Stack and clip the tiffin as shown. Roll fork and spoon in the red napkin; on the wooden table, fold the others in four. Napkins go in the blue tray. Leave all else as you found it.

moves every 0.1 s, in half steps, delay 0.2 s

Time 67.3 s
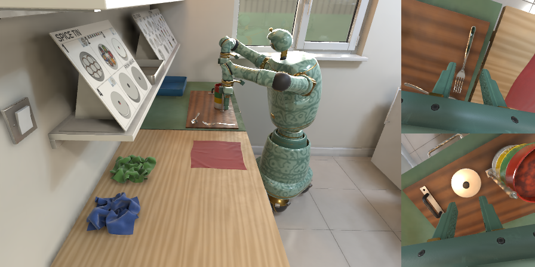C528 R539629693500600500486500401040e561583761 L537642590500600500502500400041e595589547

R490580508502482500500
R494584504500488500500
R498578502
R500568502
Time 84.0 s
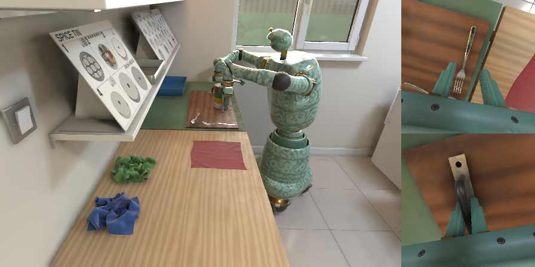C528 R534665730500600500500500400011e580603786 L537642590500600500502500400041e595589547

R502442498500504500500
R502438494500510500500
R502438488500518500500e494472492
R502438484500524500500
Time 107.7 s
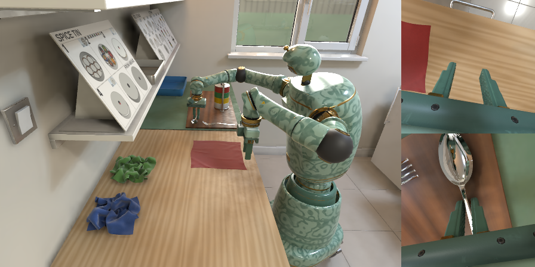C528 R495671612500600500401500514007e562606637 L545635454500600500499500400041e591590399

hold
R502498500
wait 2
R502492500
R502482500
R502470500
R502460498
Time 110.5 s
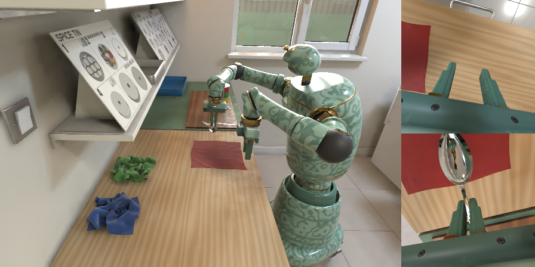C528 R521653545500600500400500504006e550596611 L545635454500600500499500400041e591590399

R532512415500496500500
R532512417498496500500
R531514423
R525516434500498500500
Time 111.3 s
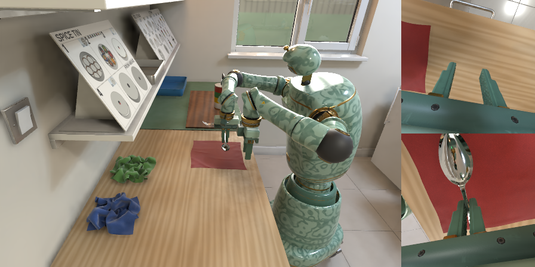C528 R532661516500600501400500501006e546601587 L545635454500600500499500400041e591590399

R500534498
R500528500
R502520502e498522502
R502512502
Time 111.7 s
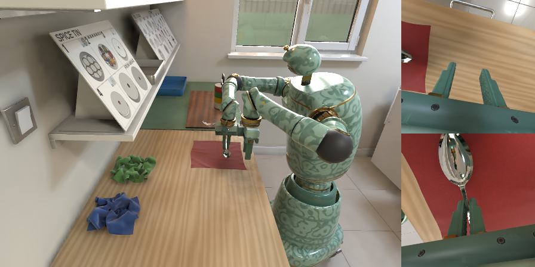C528 R533668515500600500400500501006e545605586 L545635454500600500499500400041e591590399

R500506500
hold
hold
hold
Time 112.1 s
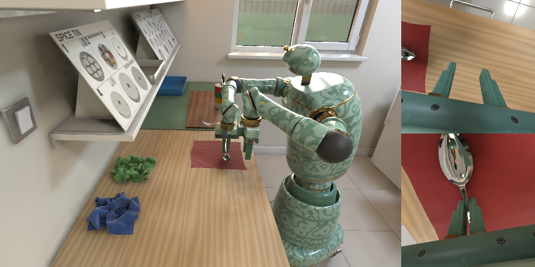C528 R533670515500600500400500501006e545607586 L545635454500600500499500400041e591590399

hold
R502500500
R502502500
R500504502
R500504502
R500504500
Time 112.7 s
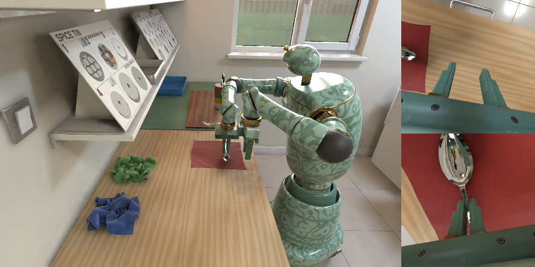C528 R533670515500600500400500501006e545608586 L545635454500600500499500400041e591590399

R502504500
R502504500
R500504500
R500504500
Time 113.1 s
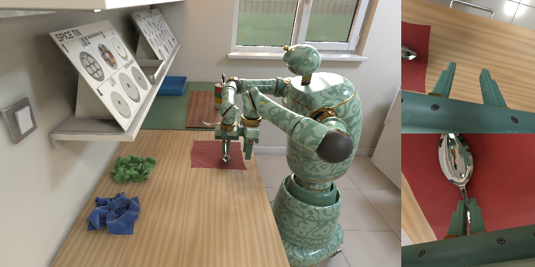C528 R533672515500600500400500501006e545608586 L545635454500600500499500400041e591590399

R502504500
R502504500
hold
R500502500
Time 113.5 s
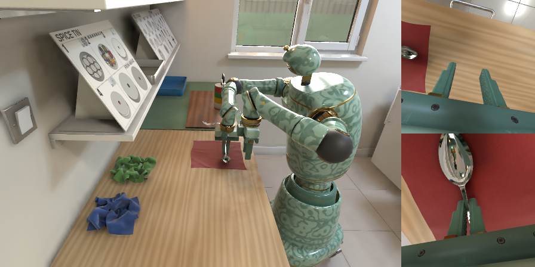C528 R533673515500600500400500501006e545609586 L545635454500600500499500400041e591590399

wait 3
R502500500
hold
R502502502
hold
R500498500
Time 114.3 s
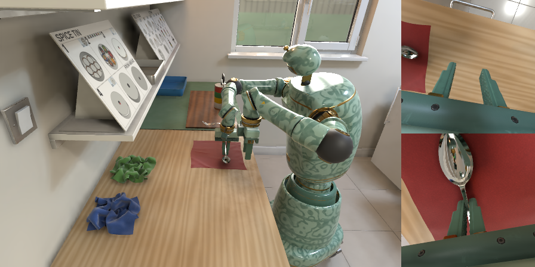C528 R533673515500600500400500501006e545609586 L545635454500600500499500400041e591590399

hold
hold
hold
hold
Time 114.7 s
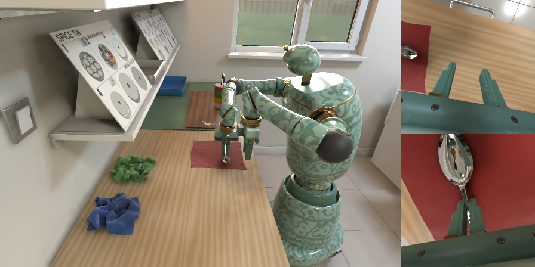C528 R532673515500600500400500501006e545609586 L545635454500600500499500400041e591590399

hold
R502500500500500500514
R502498500500498500500
hold
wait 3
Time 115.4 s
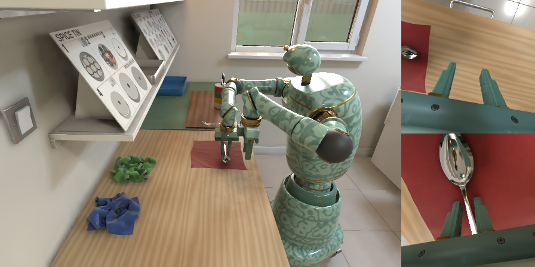C528 R533673515500600500400500500020e545609586 L545635454500600500499500400041e591590399

hold
R500492502
R502484502
R502470500
R502460500500500502503
R500454506500504502500
R500454514500508500500
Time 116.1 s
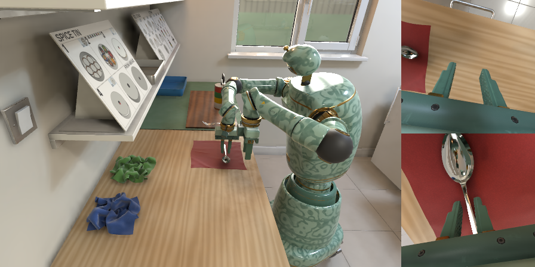C528 R533668515500600500400500500023e545606586 L545635454500600500499500400041e591590399

R500458526498514500500
R503466538500522500500
R501476548500530498500
R499482554500534498500
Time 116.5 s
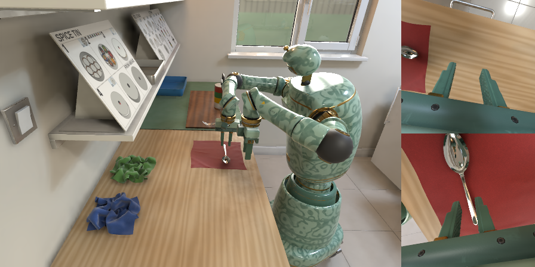C528 R532659520499600500401499511023e546601592 L545635454500600500499500400041e591590399

R499484560500536500500
R501486560500534500500
R501486560500534500500
R499484560500536500503
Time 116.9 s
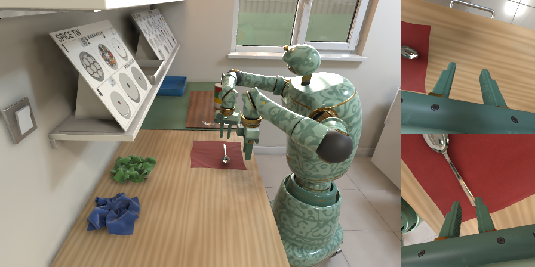C528 R532656531499600499405500532023e547600603 L545635454500600500499500400041e591590399

R499484560502536500500
R501486558502536498500
R501486558500536498500
R499486558500534500500
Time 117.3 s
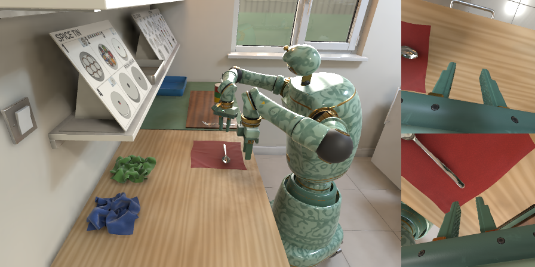C528 R532653545500600500419500559026e550599615 L545635454500600500499500400041e591590399

R499490560500534500500
R499494560500536500500
R499500562500536500500
R499504562502534500500e527516548
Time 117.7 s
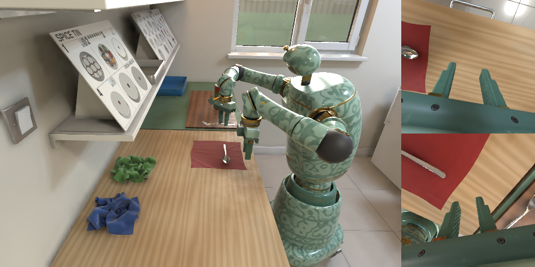C528 R531651556500600499434500576026e555599626 L545635454500600500499500400041e591590399

R499508564502536498500
R499510564500536498500
R499510562500534500500
R499510562500534500500
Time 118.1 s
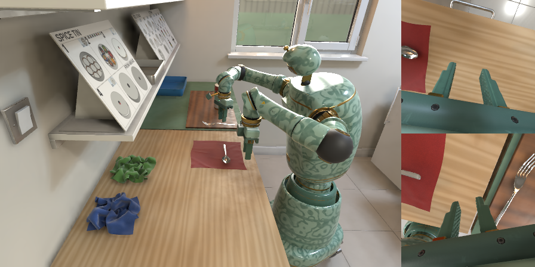C528 R530653571500600499460501591026e561603636 L545635454500600500499500400041e591590399

R497510564500536500500
R497510562500534500500
R499508556502530500500
R501508548502526500500
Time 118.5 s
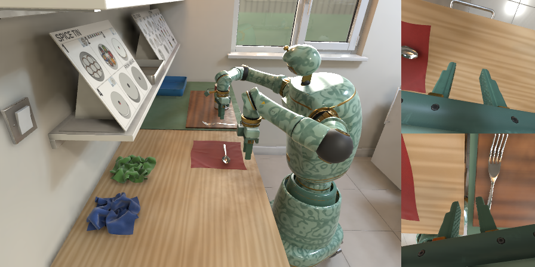C528 R530655583500600499481501598026e569605645 L545635454500600500499500400041e591590399

R501506534500520500500
R500502522500514500500
R500500510
hold
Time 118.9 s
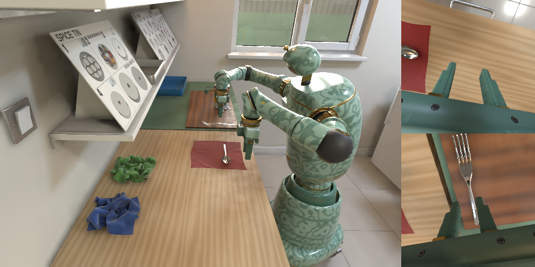C528 R529656592500600499500501600026e574606650 L545635454500600500499500400041e591590399

hold
hold
R500504500
R500510500
R502520500
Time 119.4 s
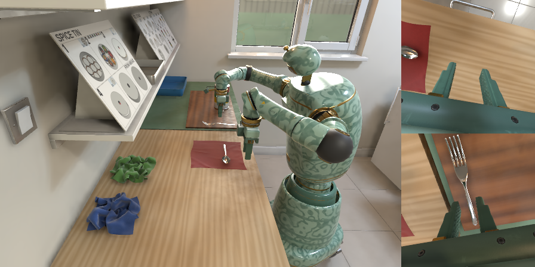C528 R529656593500600500500500600026e574607650 L545635454500600500499500400041e591590399

R502530500500500500497
R502538498
R500542498
R500538498
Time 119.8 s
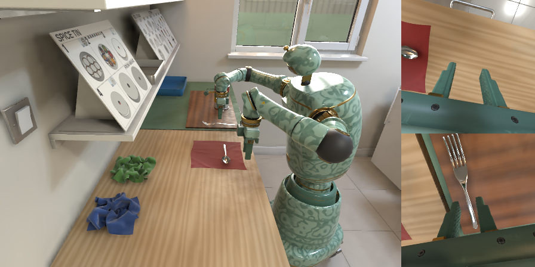C528 R529663592500600500500500600023e574610650 L545635454500600500499500400041e591590399

R502534500
R502524500
R502516500
hold
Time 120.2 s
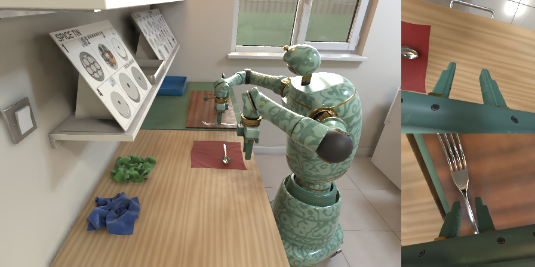C528 R529670592500600500500500600023e574613650 L545635454500600500499500400041e591590399

R502502500500498500500
hold
hold
hold
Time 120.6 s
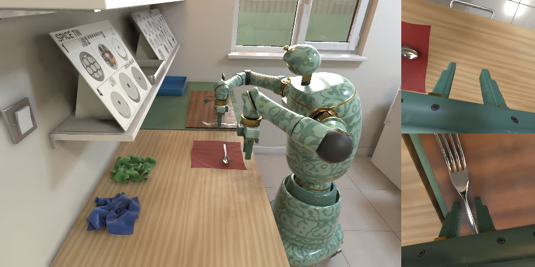C528 R530671592500600500499500600023e574614650 L545635454500600500499500400041e591590399

hold
R500500500500500500477
hold
hold
hold
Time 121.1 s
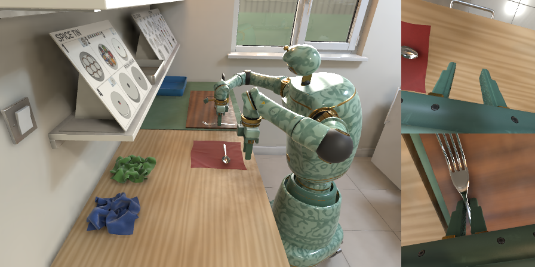C528 R529671592500600500499500600007e574614649 L545635454500600500499500400041e591590399

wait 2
R502492500
R502484500
R500470500
R500460498
R502454492500496500500
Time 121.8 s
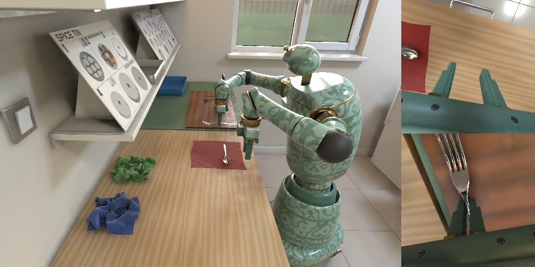C528 R529668592500600500499500600006e574612650 L545635454500600500499500400041e591590399

R504456484500490500500
R503464472500482500500
R501472462500474500500
R501482452500468500500
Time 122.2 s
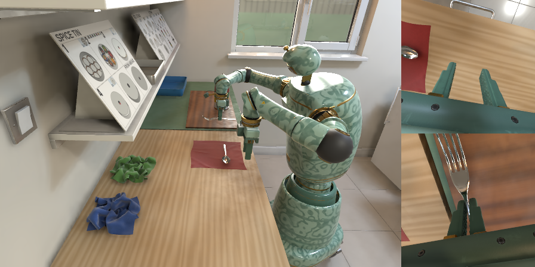C528 R530660590500600500495500600006e572608648 L545635454500600500499500400041e591590399

R503488448500466500500
R503490446500464500500
R503488446500464502500
R503490446500464502500
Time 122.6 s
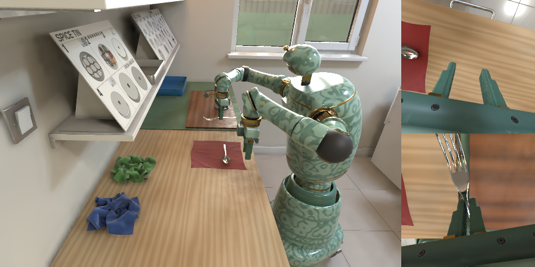C528 R530657580500600500471500596006e565605641 L545635454500600500499500400041e591590399

R503490444500464500500
R503490444500464500500
R503490444500464500500
R503490444498464500500
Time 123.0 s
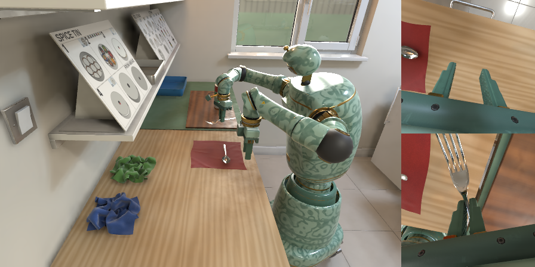C528 R531655568500600500447500585006e559603633 L545635454500600499499499400041e591590399

R503492444498464500500
R503494442500466500500
R503498438500464500500
R501502434500464500500
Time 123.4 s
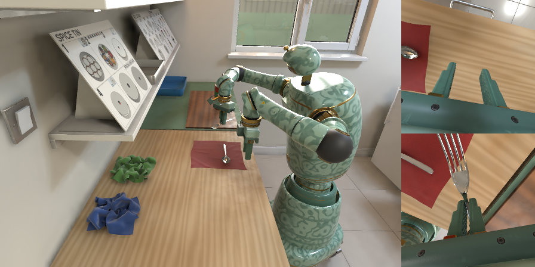C528 R531653556500600500426500568006e553601623 L545635454500600499499499400041e591590399

R503506430498464502500
R503506430498464502500
R503506432500464500500
R501508430500464500500
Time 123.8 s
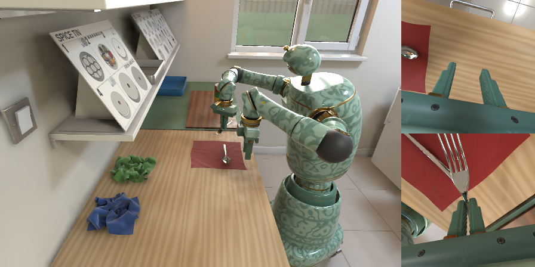C528 R532654540500600500410500543006e549600610 L545635454500600500499500400041e591590399

R503508430500464502500
R503508432498466502500
R503508436498468500500
R503514446500472500500
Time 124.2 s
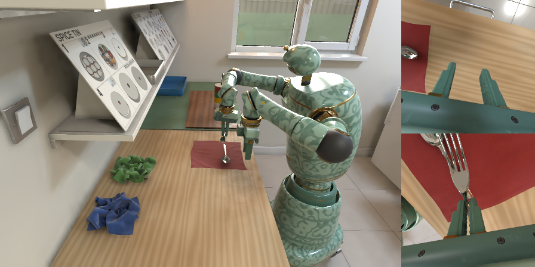C528 R532656527500600501402500521006e546599596 L545635454500600499499499400041e591590399

R501520458500478500500
R500526474498488500500
R500528488498494502500
R502530496
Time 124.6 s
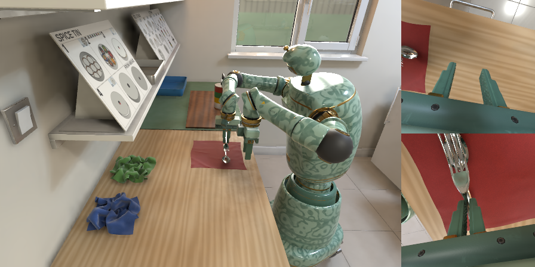C528 R532661516500600500400500502006e545601587 L545635454500600500499500400041e591590399

R502526500
R502518500
R500512500
hold
